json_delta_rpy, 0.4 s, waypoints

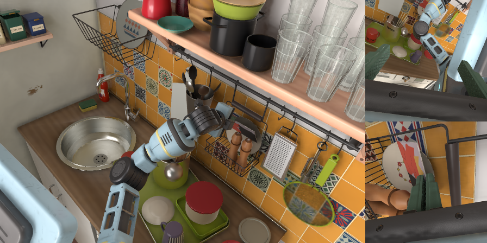R 411 -758 467, 43 -76 -50, 24 -43 87, 3. L 284 114 578, 13 -96 -24, -93 -20 32, 110. Camera -282 -286 1148, 70 -28 -66, -32 -95 7

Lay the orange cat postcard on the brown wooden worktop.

{"right": {"position": {"x": -11.0, "y": 21.9, "z": 7.2}, "rotation": {"roll": 9.0, "pitch": 5.1, "yaw": 0.4}, "grip": 0.02}, "left": {"position": {"x": 0.1, "y": -0.4, "z": 0.0}}}
